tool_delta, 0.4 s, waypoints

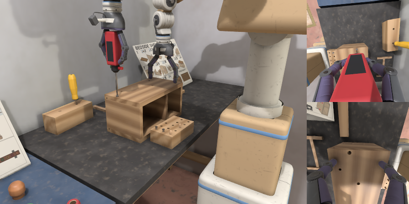R 40 267 991, 0 100 -1, 83 0 -56, 107, tips 0 -62 146, 0 61 146. L -131 150 789, -3 100 -1, -80 -1 59, 34, tips 0 23 144, 0 -28 145. Base. Camera 430, 0 36 93, 100 0 0

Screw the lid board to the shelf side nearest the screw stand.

R501502513500500500499t500500501i500499501 L499499513500500504485t500457472i500561454 B500500500
